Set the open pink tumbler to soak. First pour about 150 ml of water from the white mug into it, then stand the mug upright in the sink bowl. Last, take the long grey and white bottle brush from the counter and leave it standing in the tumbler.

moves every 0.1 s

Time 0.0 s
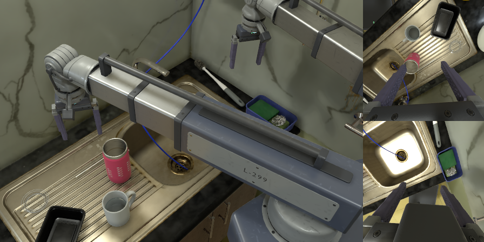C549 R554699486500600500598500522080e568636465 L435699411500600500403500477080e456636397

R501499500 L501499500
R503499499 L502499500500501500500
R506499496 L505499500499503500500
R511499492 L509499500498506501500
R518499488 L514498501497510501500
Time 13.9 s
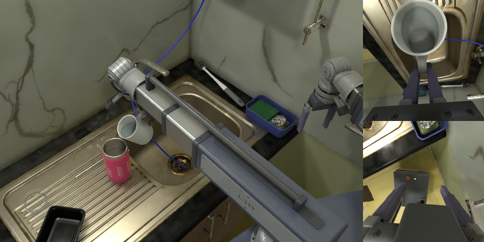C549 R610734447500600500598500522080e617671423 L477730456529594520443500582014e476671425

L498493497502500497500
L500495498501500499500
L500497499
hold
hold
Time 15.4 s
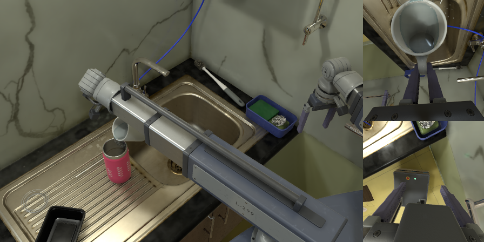C549 R610734447500600500598500522080e617671423 L473722452548581533443500582014e461671416

L497492497503500497500
L498492498502500497500
L498492498502500497500
L499491498502500497500
L499491498502500496500
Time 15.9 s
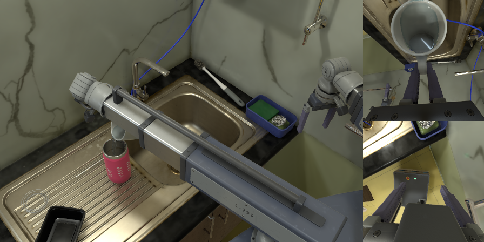C549 R610734447500600500598500522080e617671423 L471718451554575537443500582014e457671413

L499491498502500496500
L498491498503500497500
L498491498503500497500
L498491498502500497500
L498490498502500496500
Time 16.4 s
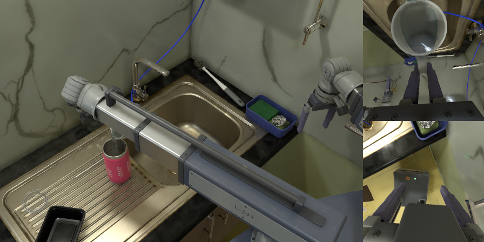C549 R610734447500600500598500522080e617671423 L470714451560569541443500582014e453671410

L498490498503500496500
L498490498503500497500
L498490498503500497500
L498490498502500497500
L498490498502500496500
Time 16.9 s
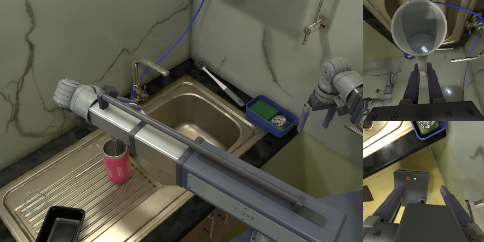C549 R610734447500600500598500522080e617671423 L469710450565562545443500582014e449671408

L498490498502500496500
L498490497503500497500
L498490497503500497500
L498489498503500496500
L498489498503500496500
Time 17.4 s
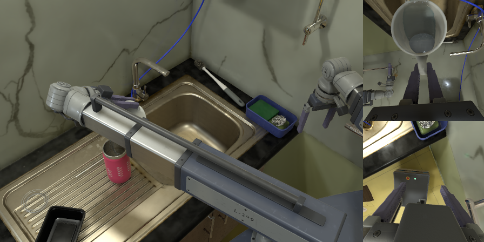C549 R610734447500600500598500522080e617671423 L467705449569554548443500582014e445671405

L498489498503500496500
L498490498502500496500
L498492498502500497500
L499493498502500498500
hold
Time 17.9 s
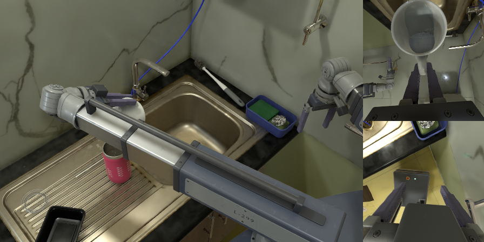C549 R610734447500600500598500522080e617671423 L466701448572548550443500582014e442671403

L501499500
L503504501498500502500
L505510503496500505500
L508519505494500510500
L510526506491501513500
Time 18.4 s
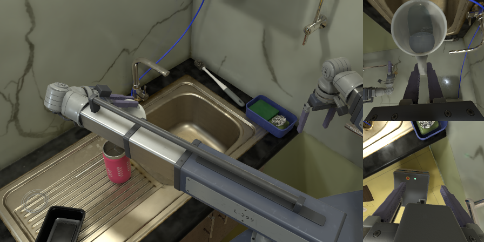C549 R610734447500600500598500522080e617671423 L467706449569555547443500582014e445671406

L510529506489501515500
L510529506489500515500
L510527505490500516500
L511525505489501516500
L513522507489502515500
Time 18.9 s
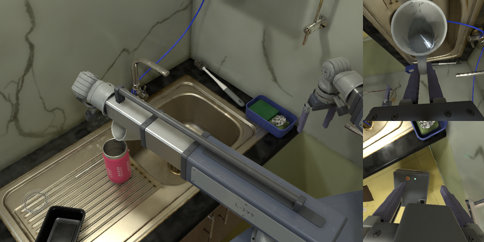C549 R610734447500600500598500522080e617671423 L473721452551580533444500583014e460671415

L516520510489501515500
L520518512490501516500
L523515513490501516500
L526512514489502516500
L527510516489502515500
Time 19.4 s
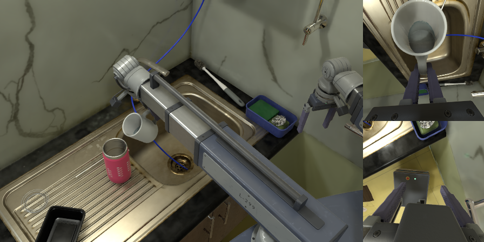C549 R610734447500600500598500522080e617671423 L483731458526595515447501584014e482671429

L527507516490502515500
L525504515490501516500
L523502512490501516500
L521499511490502516500
L519496510490502515500
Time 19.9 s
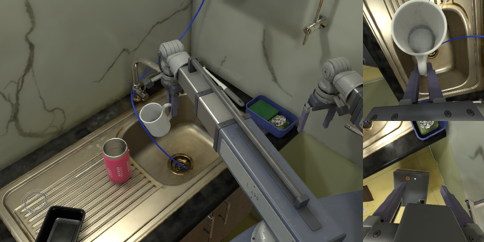C549 R610734447500600500598500522080e617671423 L496734466498600496449502586014e508671445

L517494509490502515500
L515491507491502515500
L513489505491501515500
L509490503493501511500
L505492502495501507500
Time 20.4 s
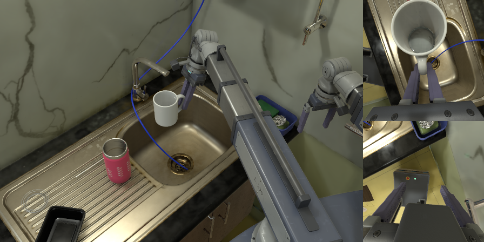C549 R610734447500600500598500522080e617671423 L504730469472594481450503587014e527671457

L502495501
L501497500499500502500
hold
hold
hold
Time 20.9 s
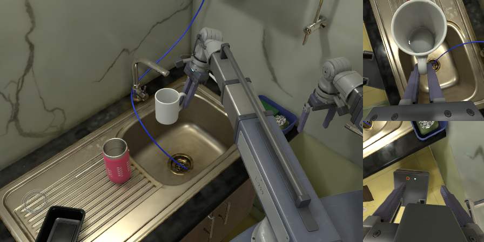C549 R610734447500600500598500522080e617671423 L504729470469593479451503587014e529671458

hold
hold
hold
hold
hold
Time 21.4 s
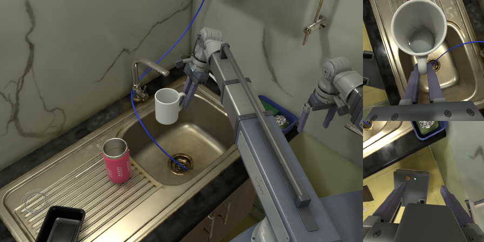C549 R610734447500600500598500522080e617671423 L504729470469593479451503587014e529671458

hold
hold
hold
L500498499
hold
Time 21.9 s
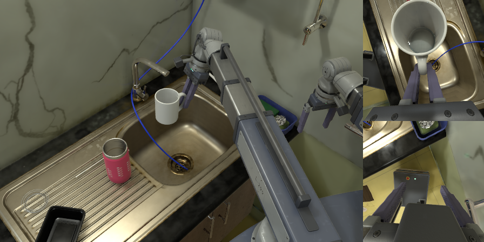C549 R610734447500600500598500522080e617671423 L504729469469593479451503587014e529671458

hold
hold
hold
hold
hold
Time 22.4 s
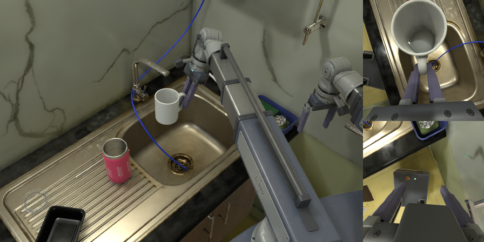C549 R610734447500600500598500522080e617671423 L504729469469593479451503587014e529671458

hold
hold
hold
hold
hold
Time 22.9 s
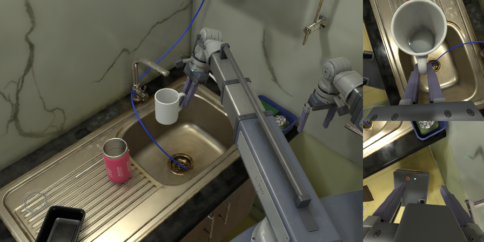C549 R610734447500600500598500522080e617671423 L504729469469593479451503587014e529671458

hold
hold
hold
hold
hold
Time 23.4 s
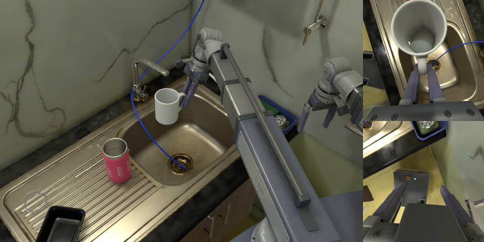C549 R610734447500600500598500522080e617671423 L504729469469593479451503587014e529671458

hold
hold
hold
hold
hold
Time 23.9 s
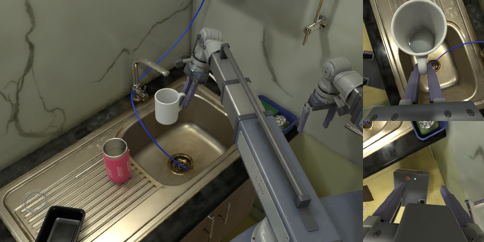C549 R610734447500600500598500522080e617671423 L504729469469593479451503587014e529671458

hold
hold
hold
hold
hold
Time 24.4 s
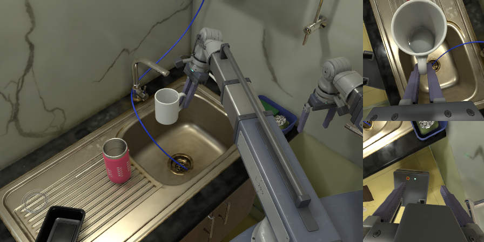C549 R610734447500600500598500522080e617671423 L504729469469593479451503587014e529671458

hold
hold
hold
hold
hold
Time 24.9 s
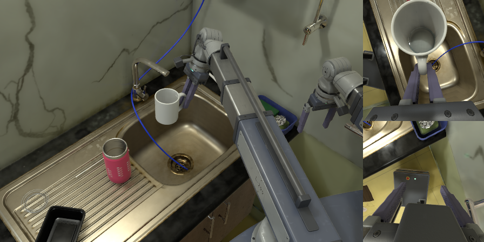C549 R610734447500600500598500522080e617671423 L504729469469593479451503587014e529671458

hold
hold
hold
hold
hold
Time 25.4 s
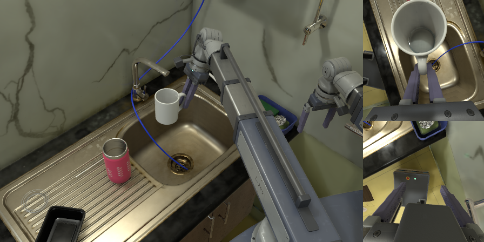C549 R610734447500600500598500522080e617671423 L504729469469593479451503587014e529671458

hold
hold
hold
hold
hold
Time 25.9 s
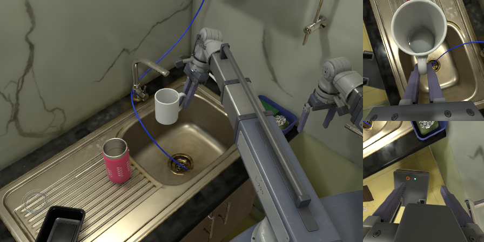C549 R610734447500600500598500522080e617671423 L504729469469593479451503587014e529671458

hold
hold
L500499500
R500502500 L500501500
R500505500e500506501 L500504499e500506500
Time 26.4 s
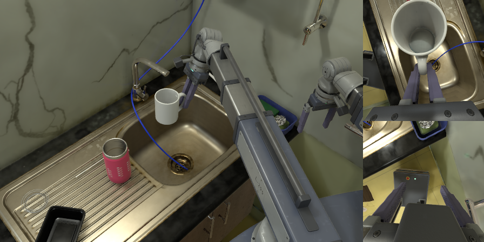C549 R610734447500600500598500522080e617671424 L504729470469593479451503587014e529671458

R501509499e500510501 L500508499e501510500
R501512499e500513501 L500511500e500513500
R500516500e500517501 L500515500e500517501
R500519500e499520502 L500518500e500520500
R500523500e500521501 L500521499e500521499
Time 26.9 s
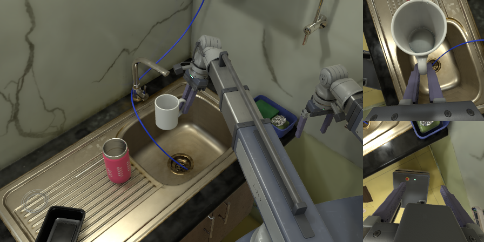C549 R610741447500600500598500522080e617679424 L504737470469593479451503587014e529679458

R500525499e500522501 L500524499e499522499
R500529499e500523501 L501527500e498523498
R500528499e500522501 L501526500e499522499
R500528500e500522501 L500526500e500522499
R501528500e500522501 L500526500e500522500
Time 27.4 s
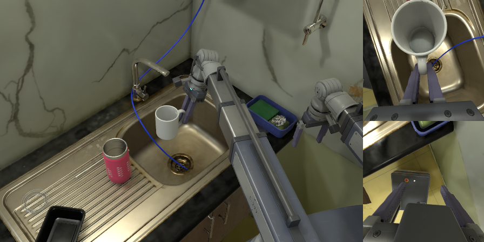C549 R610754447500600500598500522080e617691423 L504750469470593480451503587014e528691458

R501527500e500522501 L501525500e501522500
R500529500e500522501 L501526499e500522500
R500528500e500522501 L500526499e500522499
R500528499e500522501 L500525500e500522500
R500528499e500522501 L500525500e500522500
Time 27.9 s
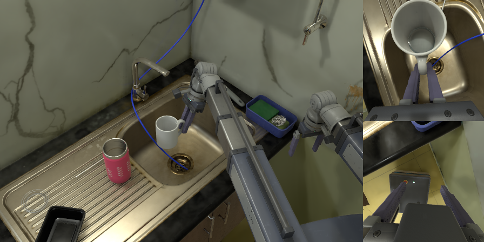C549 R610767447500600500598500522080e617704424 L504762469470593480451503587014e528704458

R500528499e500522501 L501526500e500522500
R500529500e500522501 L500526499e500522499
R500529500e500523501 L500527499e500523499
R500528500e500522501 L500525500e501522500
R501528499e500522501 L501525500e501522501
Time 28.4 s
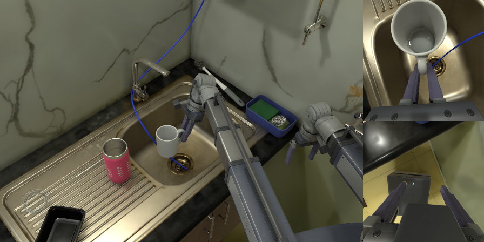C549 R610779447500600500598500522080e617716424 L504775469470593480451503587014e528716458

R501528499e500523501 L501526500e501523500
R500528500e500522501 L500526499e500522499
R500529500e500523502 L500526500e500523500
R500529500e500522501 L500526500e500522500
R500528500e500522501 L500526500e500522500
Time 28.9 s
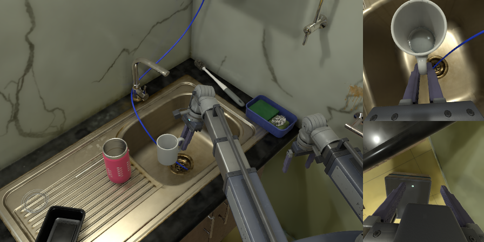C549 R610791447500600500598500522080e617729423 L504787470470593480451503587014e528729458

R500528500e500522501 L500525499e500522500
R500528499e500523501 L501525499e501523500
R500529499e500523501 L501526500e501523500
R500529500e500523501 L500527500e500523500
R500527500e500522501 L500525500e500522500
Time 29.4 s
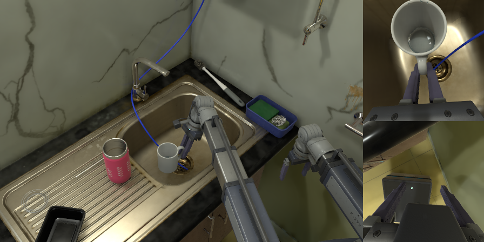C549 R610804447500600500598500522080e617741423 L504800469470593480451503587014e528741458

R501528500e500522501 L500525500e500522500
R501528499e500523501 L500525500e501523500
R500529499e500523501 L500526499e500523499
R500528500e500522501 L500526499e500522499
R500528500e500523502 L500526500e500523500
